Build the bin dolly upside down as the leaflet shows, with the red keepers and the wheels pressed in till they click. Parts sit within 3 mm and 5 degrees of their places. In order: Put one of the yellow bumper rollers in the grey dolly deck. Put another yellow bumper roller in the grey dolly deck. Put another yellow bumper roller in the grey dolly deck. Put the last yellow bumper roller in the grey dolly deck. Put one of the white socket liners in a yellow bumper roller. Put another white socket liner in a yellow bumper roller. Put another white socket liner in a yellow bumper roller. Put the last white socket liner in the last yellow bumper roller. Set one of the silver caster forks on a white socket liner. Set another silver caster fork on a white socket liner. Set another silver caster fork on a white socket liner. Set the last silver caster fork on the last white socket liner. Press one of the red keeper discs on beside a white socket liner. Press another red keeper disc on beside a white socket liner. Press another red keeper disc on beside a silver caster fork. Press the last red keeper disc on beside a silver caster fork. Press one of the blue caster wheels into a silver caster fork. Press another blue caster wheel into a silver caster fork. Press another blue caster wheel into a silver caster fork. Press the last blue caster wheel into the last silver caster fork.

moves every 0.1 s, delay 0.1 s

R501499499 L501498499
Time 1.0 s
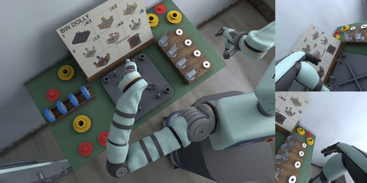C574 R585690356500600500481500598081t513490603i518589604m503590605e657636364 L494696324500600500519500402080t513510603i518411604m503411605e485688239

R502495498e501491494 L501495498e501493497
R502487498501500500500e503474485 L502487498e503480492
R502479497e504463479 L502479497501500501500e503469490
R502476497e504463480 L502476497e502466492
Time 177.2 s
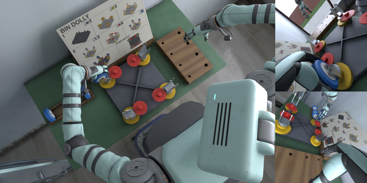C574 R569723381500600500400500500081t513489603i521589604m506589605e649643354 L453738338498600502422500438072t511504604i522418606m504420605e443700253

Lt500503500i500495500m500493500
Lt501505499i499496499m501493500
hold
L500499499i499499500
L500498499t501502500i499496499m500498500
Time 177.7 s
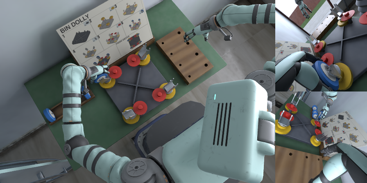C574 R569723381500600500400500500081t513489603i521589604m506589605e649643354 L454738338498600502422500438080t512508604i521416606m505413605e443700253

L500493499t501502500i499495498m500497500
L500486498
L500476498500499500500
L499468498500498500500
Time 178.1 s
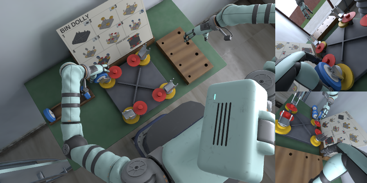C574 R569723381500600500400500500081t513489603i521589604m506589605e649643354 L454734338498600502422499437080t513510603i520414605m505410605e442698253

L496470497500493500500
L493478494500487500500
L489487492500480500500
L486495490500474499500e496503479
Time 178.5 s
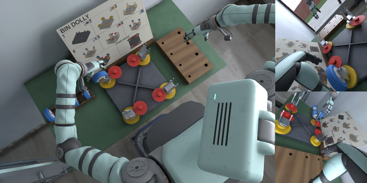C574 R569723381499600500400499500081t513489603i521589604m506589605e649643354 L451723336497600501432499426080t513510603i519414605m505410605e438693250

L486498489500471499500
L485499489500471499500
L485499489500471499500
L486500489500471500500
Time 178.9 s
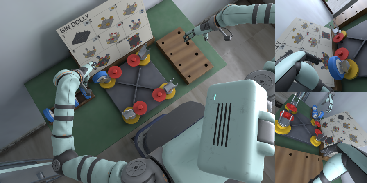C574 R569723381500600500400500500081t513489603i521589604m506589605e649643354 L444722331498600500476499403080t513510603i519414605m505410605e436693238

L486505489500471500500e501505485
L485512489500471499500e505510487
L485523489501471499500e508515489
L486533489501471500500e511520490
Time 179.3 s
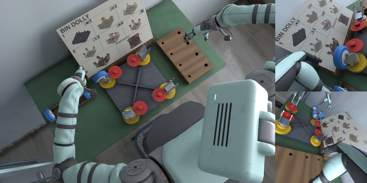C574 R569723381500600500400500500081t513489603i521589604m506589605e649643354 L438727327499600500515500401080t513510603i519414605m505410605e437695233

L486537490500473500500e514523494
L488536491500475500500
L491527493500481500500
L495516495500489500500
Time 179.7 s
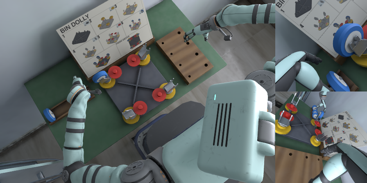C574 R569723381500600500400500500081t513489603i521589604m506589605e649643354 L432742323500600500552500414080t513510603i519414605m505410605e442704229

L498507497500495500500
hold
hold
hold
L500507499
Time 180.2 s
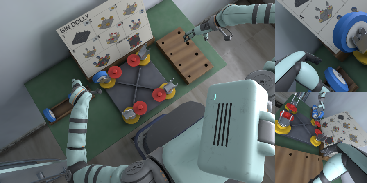C574 R569723381500600500400500500081t513489603i521589604m506589605e649643354 L431746323500600500558500418080t513510603i519414605m505410605e444707229

L500516499500500501500
L501522499
L501524499t500493501i501501500m500503500
L500519499t500487501i501507500m500509500
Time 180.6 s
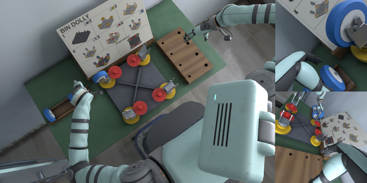C574 R569723381500600500400500500081t513489603i521589604m506589605e649643354 L431752323500600500558500418080t513510603i519414605m505410605e446709229

L500512499t500492501i500509500m500512500
L500506498t500494500i500507499m500512500
Lt500492501i500498500m501500500
Lt501477501i499505502m500505500
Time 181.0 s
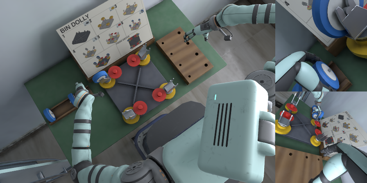C574 R569723381500600500400500500081t513489603i521589604m506589605e649643354 L431758323499600500558500418071t513503604i520420605m505419605e448711229

Lt502465498i499513503m500512500
Lt502464496i499517502m500515499
L500499500t502464495i499520501m500518499
L500493500
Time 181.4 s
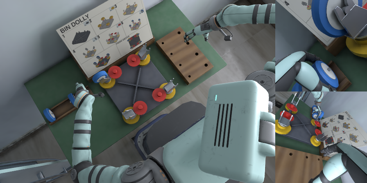C574 R570723381499600500400499500081t513489603i521589604m506589605e649643355 L431758322499600500558500418069t513499605i520418606m505418605e448711229

L500485500t502464495
L500471499i499518501
L500458498
L501452499
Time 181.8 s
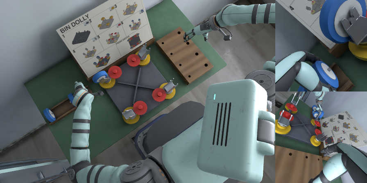C574 R569723381500600500400500500081t513489603i521589604m506589605e649643354 L431752323499600500558500418068t513500605i520419606m506419605e447710229

L501451500
L502451501500501500500
L505450503500503500500
L514453509500508499500
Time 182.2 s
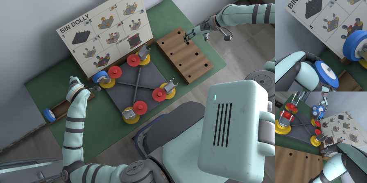C574 R569723381500600500400500500081t513489603i521589604m506589605e649643354 L432731323499600500557501418068t513500605i520419606m506419605e441703231

L525457516500514499500
L535467522500520500500
L542478527500523500500
L544488529500525500500
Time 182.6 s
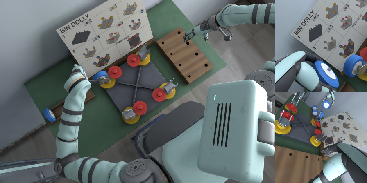C574 R569723381500600500400500500081t513489603i521589604m506589605e649643354 L442714330499600500539500408068t513500605i520419606m506419605e437695240

L545495530500526500500
L546497530500526499500
L546498530500526499500
L547501530501526500500
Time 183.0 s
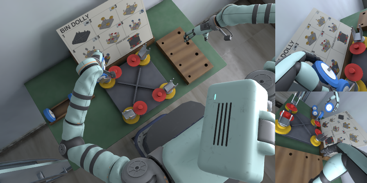C574 R569723381500600500400500500081t513489603i521589604m506589605e649643354 L461711344499600499502499400068t513499605i520419606m506419605e441694255

L547503530501526500500e524504537
L545507529501526499500e528504536
L545511529501526499500e530502535
L544513529501525500500
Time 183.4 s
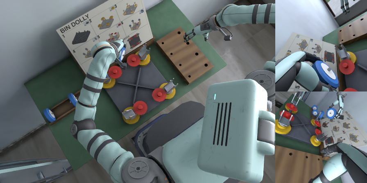C574 R569723381500600500400500500081t513489603i521589604m506589605e649643354 L482714357499600500463499407068t513499605i520419606m506419605e451695271

L544515528501525500500
L543514527501524500500
L540513525501522500500
L531510519500517499500
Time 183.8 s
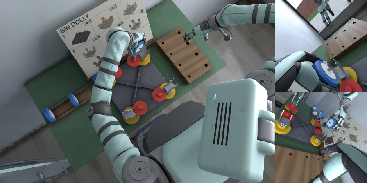C574 R569723381500600500400500500081t513489603i521589604m506589605e649643354 L501720371499600500431499428068t513499605i520419606m506419605e466692287

L520506511500511500500
L509502504501505500500
hold
Lt503464495i499519501m499517499
